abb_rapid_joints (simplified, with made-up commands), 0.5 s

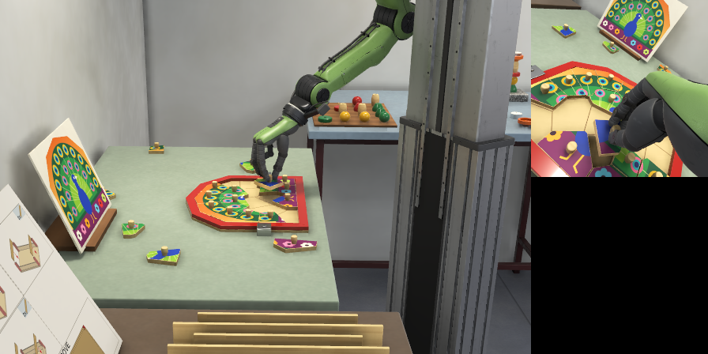R joints -35 8 98 -21 24, 264 -198 847, 10 14 -98, 97 -24 7, 4, tips 15 38 125, 24 58 126, 7 56 125, -11 42 57. Torso joints 935. Base. Camera 1057 1159 1404, -47 -82 -34, -87 50 1
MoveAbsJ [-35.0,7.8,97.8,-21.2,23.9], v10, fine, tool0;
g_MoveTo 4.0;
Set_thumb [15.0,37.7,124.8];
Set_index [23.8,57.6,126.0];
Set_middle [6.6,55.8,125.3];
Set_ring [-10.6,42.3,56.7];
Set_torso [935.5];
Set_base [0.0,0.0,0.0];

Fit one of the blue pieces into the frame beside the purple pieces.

MoveAbsJ [-33.3,7.1,92.9,-18.1,23.1], v40, fine, tool0;
g_MoveTo 0.0;
Set_thumb [15.9,45.8,122.5];
Set_index [23.0,52.0,124.3];
Set_middle [6.6,53.6,124.2];
Set_ring [-10.6,42.4,56.7];
